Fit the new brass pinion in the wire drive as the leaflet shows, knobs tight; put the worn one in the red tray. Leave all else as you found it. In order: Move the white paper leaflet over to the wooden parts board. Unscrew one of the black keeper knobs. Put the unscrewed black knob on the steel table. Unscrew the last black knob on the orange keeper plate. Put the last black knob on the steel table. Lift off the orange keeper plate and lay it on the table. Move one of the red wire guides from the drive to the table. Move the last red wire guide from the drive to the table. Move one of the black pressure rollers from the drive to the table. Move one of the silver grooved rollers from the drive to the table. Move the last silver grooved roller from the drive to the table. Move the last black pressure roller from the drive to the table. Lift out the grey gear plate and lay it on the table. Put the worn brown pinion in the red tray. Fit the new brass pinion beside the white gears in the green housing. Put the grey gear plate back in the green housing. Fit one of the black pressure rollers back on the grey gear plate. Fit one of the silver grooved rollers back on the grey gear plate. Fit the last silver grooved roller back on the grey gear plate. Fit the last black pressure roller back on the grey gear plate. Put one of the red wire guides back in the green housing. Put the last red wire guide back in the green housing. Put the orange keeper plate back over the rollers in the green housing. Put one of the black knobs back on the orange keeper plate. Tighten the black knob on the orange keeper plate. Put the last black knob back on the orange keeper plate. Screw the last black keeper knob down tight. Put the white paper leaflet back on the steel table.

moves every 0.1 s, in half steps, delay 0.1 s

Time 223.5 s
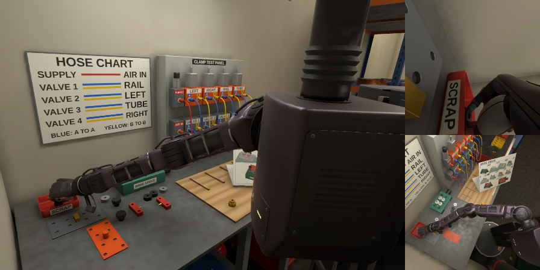C517 R381616420452572550413468463008t512525604i513554605m505537554r492535549l482535544e484564410

R506464498r500500503l500500502
R522454499500498497500t500494500m500499506l501498504
R541456502500496497500m500499506r500500503
R570468503499494496500l500499502
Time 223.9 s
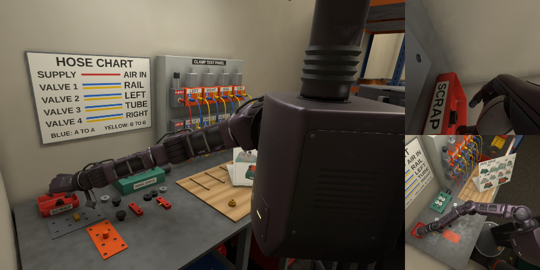C517 R382610420452572550413468462020t513517604i513562605m505537557r492535551l482534546e485560415

R595484504500492493500l500500501
R615492504498490491500m500500501r500500502l500500502
R622496504498488491500e594468572
R625496504498488491500e592460564
